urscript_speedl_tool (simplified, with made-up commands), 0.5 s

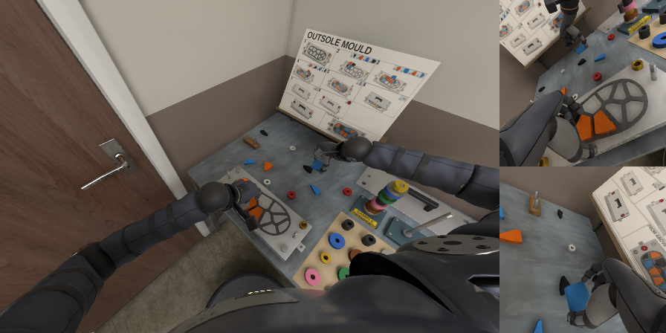R 281 553 448, 0 100 2, -9 -2 100, 39, tips 15 7 125, 15 79 125, 7 45 64, -10 42 58, -22 41 52. L 1 552 263, 2 100 2, -66 3 -75, 39, tips 14 -10 124, 15 -84 126, 6 -44 71, -10 -41 61, -21 -39 55. Base. Head -14 52. Camera 630, 0 79 61, 100 0 0

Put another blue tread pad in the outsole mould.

right: speedl(in_tool([0.108, 0.008, 0.000, 0.01, 0.02, -1.22]), a=5)
right: rq_move(192)
right: set_thumb([0.000, 0.000, 0.000])
right: set_index([0.000, 0.000, 0.000])
right: set_middle([0.000, 0.000, 0.000])
right: set_ring([0.000, 0.000, 0.000])
right: set_little([0.000, 0.000, 0.000])
left: speedl(in_tool([-0.186, 0.068, -0.072, -0.03, 0.00, 0.02]), a=5)
left: rq_move(154)
left: set_thumb([0.000, 0.000, 0.000])
left: set_index([0.000, 0.002, 0.000])
left: set_middle([0.000, 0.000, 0.002])
left: set_ring([0.000, 0.000, 0.008])
left: set_little([-0.001, 0.000, 0.002])
set_base([0.000, 0.000, 0.000])
set_head([0.00, 0.00])
